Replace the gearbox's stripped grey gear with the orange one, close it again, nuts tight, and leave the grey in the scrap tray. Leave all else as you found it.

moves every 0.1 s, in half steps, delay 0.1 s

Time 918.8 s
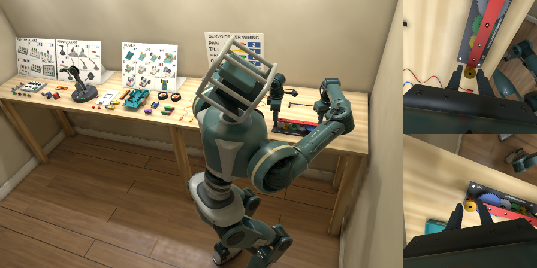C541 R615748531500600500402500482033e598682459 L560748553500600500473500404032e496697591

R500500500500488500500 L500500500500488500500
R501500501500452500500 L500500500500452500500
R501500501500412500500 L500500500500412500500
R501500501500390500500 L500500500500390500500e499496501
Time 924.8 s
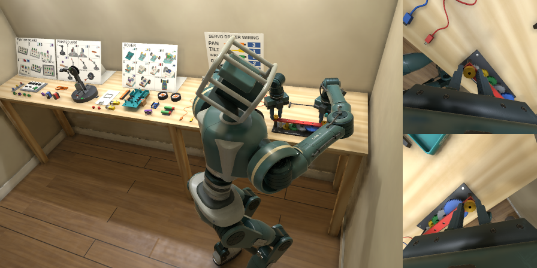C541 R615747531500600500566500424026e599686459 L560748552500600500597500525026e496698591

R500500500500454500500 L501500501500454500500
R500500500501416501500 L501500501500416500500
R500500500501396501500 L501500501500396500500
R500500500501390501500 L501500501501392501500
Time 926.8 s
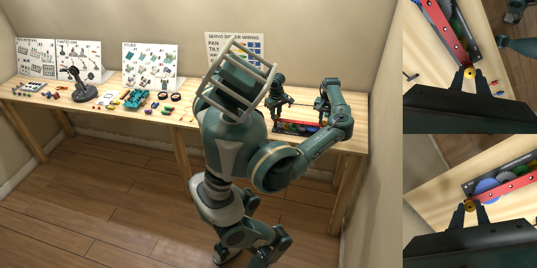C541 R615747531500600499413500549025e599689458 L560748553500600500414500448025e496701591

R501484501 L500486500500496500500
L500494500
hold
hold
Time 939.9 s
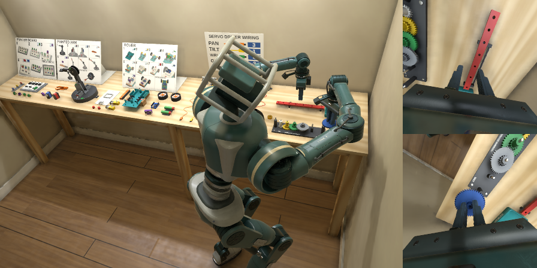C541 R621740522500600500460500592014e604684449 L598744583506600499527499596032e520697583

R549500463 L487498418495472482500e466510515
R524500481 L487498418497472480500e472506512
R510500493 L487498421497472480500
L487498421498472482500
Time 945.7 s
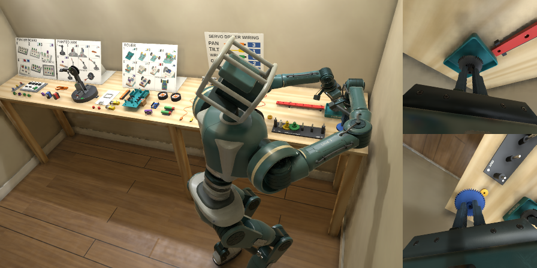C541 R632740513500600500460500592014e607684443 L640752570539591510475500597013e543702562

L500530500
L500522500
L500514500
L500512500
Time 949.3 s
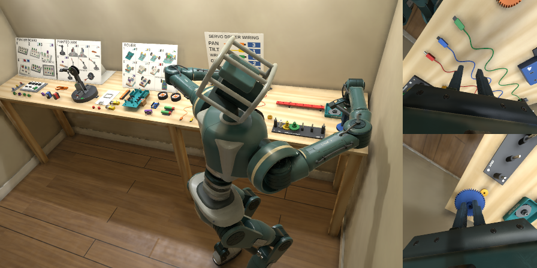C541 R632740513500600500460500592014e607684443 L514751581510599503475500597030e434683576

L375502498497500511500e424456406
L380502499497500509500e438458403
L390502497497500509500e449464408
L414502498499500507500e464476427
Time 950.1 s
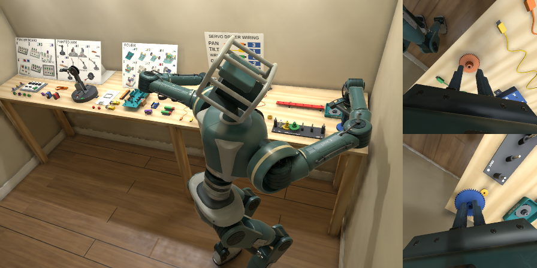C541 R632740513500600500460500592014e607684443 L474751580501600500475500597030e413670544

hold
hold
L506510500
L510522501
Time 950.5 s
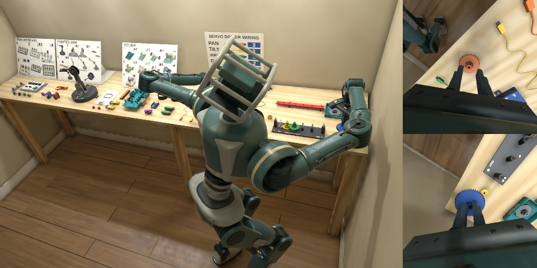C541 R632740513500600500460500592014e607684443 L474751580500600500475500597030e413670544

R500500500 L510534501
L503538500
L500532500
L500522500
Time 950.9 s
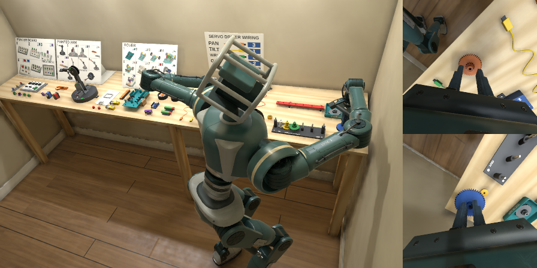C541 R632740513500600500460500592014e607684443 L475758580500600500475500597030e415671549

L500510500
L500504500
hold
L500500500
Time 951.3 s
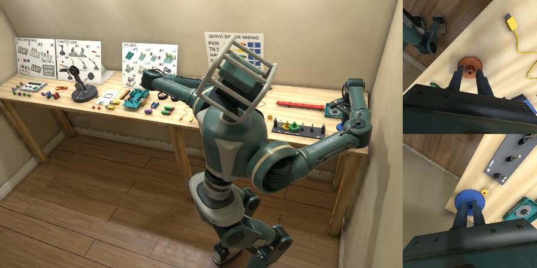C541 R632740513500600500460500592014e607684443 L476760580500600500475500597030e416671550

L500500500500500500477
hold
hold
hold
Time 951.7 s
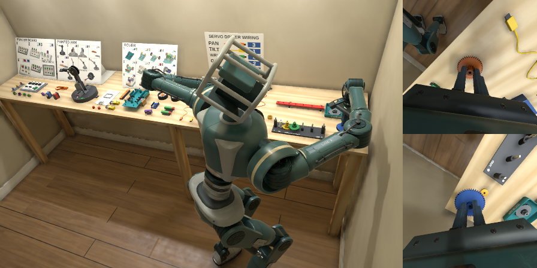C541 R632740513500600500460500592014e607684443 L476760580500600500475500597014e416671550

hold
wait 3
L500488500
L500474500
L508460500e493502487
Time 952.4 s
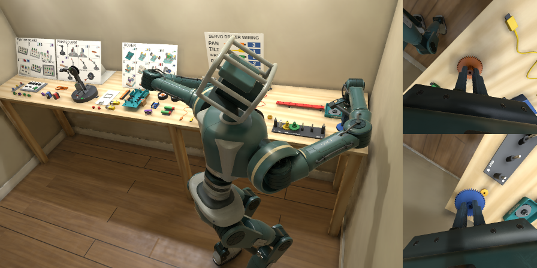C541 R632740513500600500460500592014e607684443 L476760580500600500475500597013e416671550

L521454501
L554456501
L585462498
L609472496501500501500
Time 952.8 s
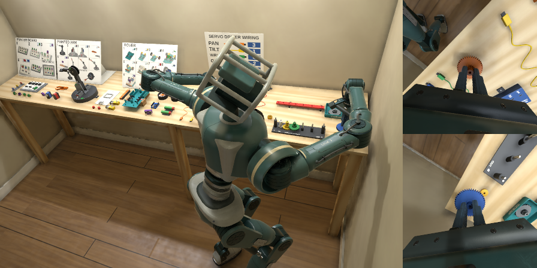C541 R632740513500600500460500592014e607684443 L481751580500600500475500597013e416672551

L614478493
L617478490
L614478487
L614478481
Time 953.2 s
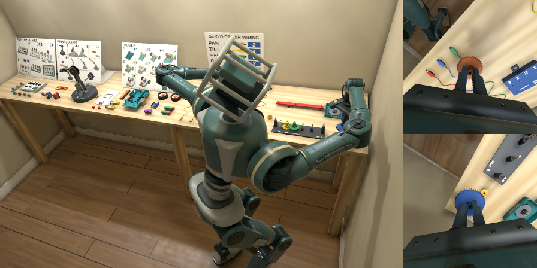C541 R632740513500600500460500592014e607684443 L504745579500600500475500597013e431679572

L613478477
L614478473
L614480467
L614486462e637540533
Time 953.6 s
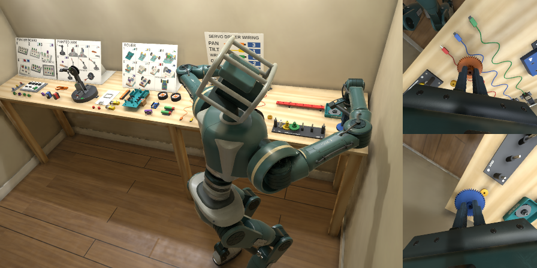C541 R632740513500600500460500592014e607684443 L528741575500600500475500597013e454691588

L612490457e633530519
L608494453
L606498446
L605500445
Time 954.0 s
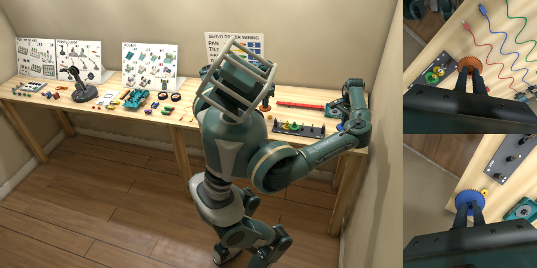C541 R632740513500600500460500592014e607684443 L554738565499600500475500597013e490700592

L602500439e617504476
L600502435e608488470
L597502432e605486462
L590506434
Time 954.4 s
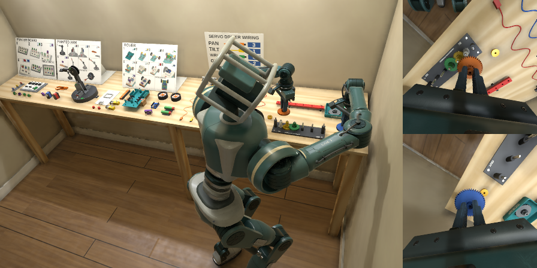C541 R632740513500600500460500592014e607684443 L575738552499600500475500597013e514699586

L582510437
L558520456
L533526474
L512520490
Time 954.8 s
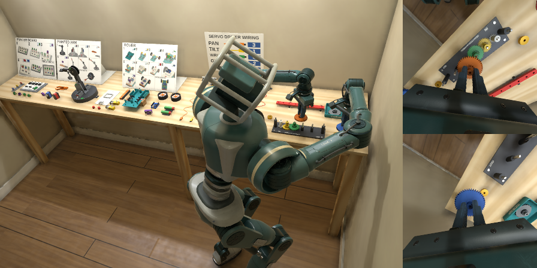C541 R632740513500600500460500592014e607684443 L590741541499600500475500597013e527701578

hold
hold
L499500501
hold
hold
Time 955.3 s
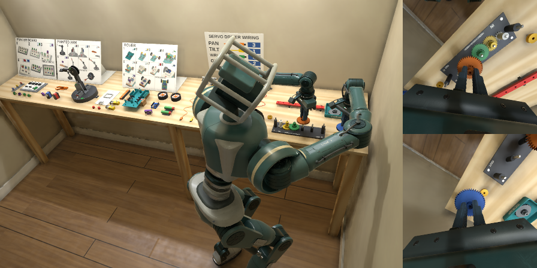C541 R632740513500600500460500592014e607684443 L591743540500600500475500597013e527701578

L501506501500496500500
L501510501500492500500
L500516500
L500518500
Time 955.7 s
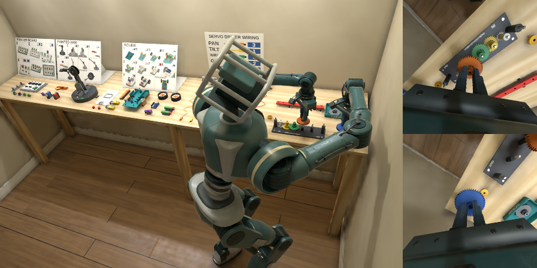C541 R632740513500600500460500592014e607684443 L591745540500600499471500596013e527702578

L500516500
L500512500
hold
hold
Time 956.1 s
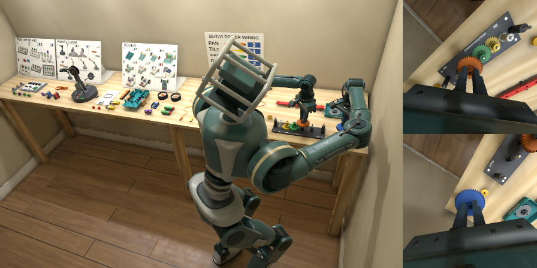C541 R632740513500600500460500592014e607684443 L591748540500600499471500596013e527703577

hold
L500514500
L500528500
L500530500
L500522500
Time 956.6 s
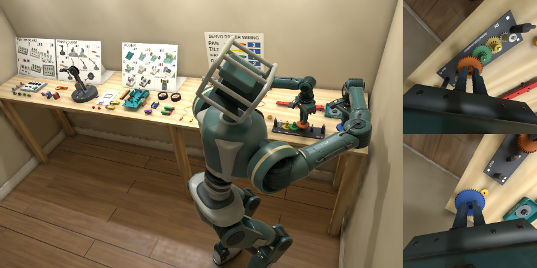C541 R632740513500600500460500592014e607684443 L591750540500600500471500596013e527705577

L500514500
L500510500
hold
L500502500
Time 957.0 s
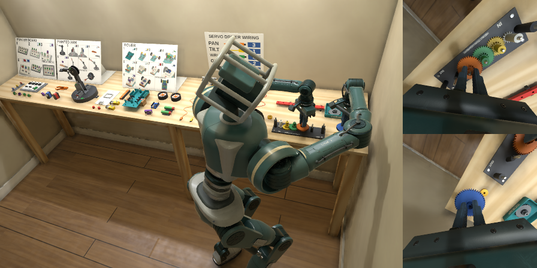C541 R632740513500600500460500592014e607684443 L591754540500600500471500596013e526707577

hold
hold
L500502500500500500517
hold
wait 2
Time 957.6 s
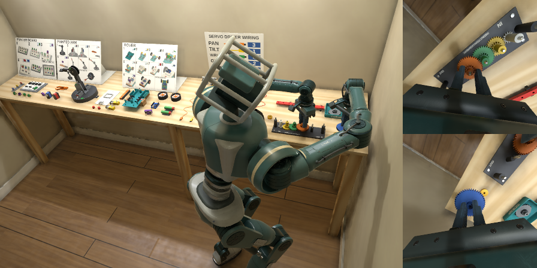C541 R632740513500600500460500592014e607684443 L591754540500600500471500596028e526707577

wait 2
L500490500
L500478500
L502462504500504500500
L503452511500512500500
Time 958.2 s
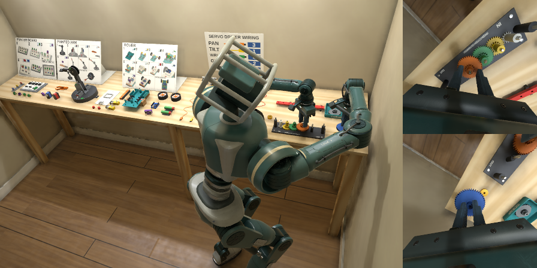C541 R632740513500600500460500592014e607684443 L591751540500600499472500596030e527705577

L507454534500520500500
L510468565500526500500
R492500506 L514484590501530501500
R478500518 L517494601500532500500e483482515
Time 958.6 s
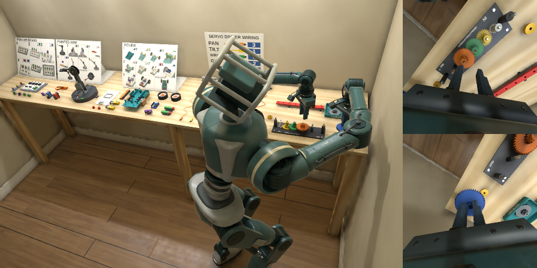C541 R632740513500600500460500592014e607684443 L593743547500600500484500599030e526701579

R458500532 L517500601500532500500e486482512
R442498547 L518500603500532500500
R429498554 L518500603501532499500
R425500559 L517500601501530499500
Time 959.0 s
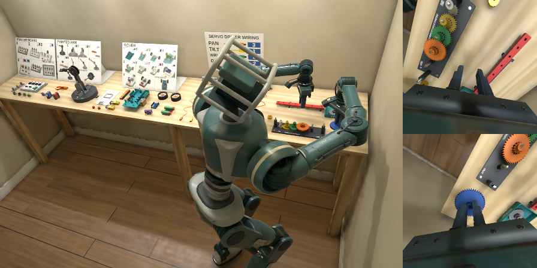C541 R624740519500600500460500592014e605684447 L596743569499600499507501600030e523698581

R425500559 L515514592501530499500
R428502556 L515536575501530499500
R440508545 L510552551501526501500
R460516531 L505550524501516501500
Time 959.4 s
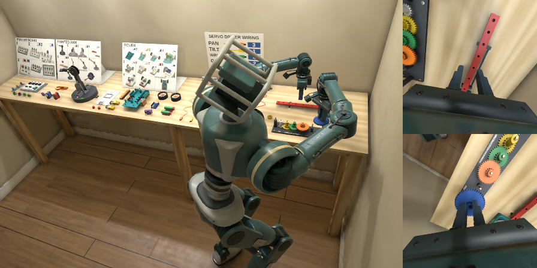C541 R607740533500600500460500592014e598684459 L599747589500600499530501595030e525699580

R479516516 L502536504501508499500
R492510506 L501518499501504499500
hold
hold
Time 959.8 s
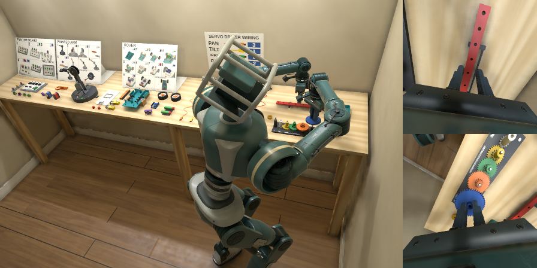C541 R603742536500600500460500592014e596685461 L599754591500600500536500593030e525701579

hold
hold
R500504500500504500500 L500510500500500500506
R500510500500508500500 L500520500
R500524500 L501532499
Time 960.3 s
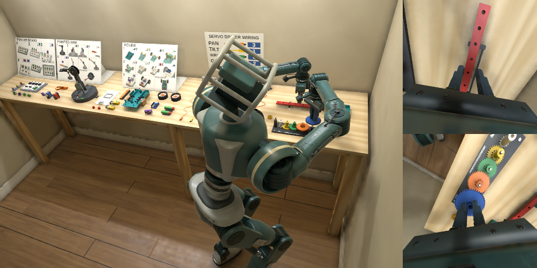C541 R603743536500600500462500592014e596686461 L599755591500600500536500593036e525702579

R500532500 L501538499
R500534500 L500534500
R500532500 L499524501
R500526500 L500512500
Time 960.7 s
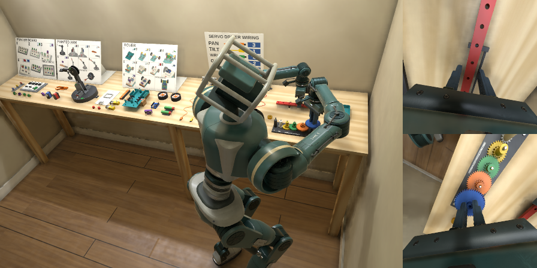C541 R603749536500600500463500593014e596688461 L599761590500600500536500593036e525704578

R500518500
R500512500
R500510500
R500506500
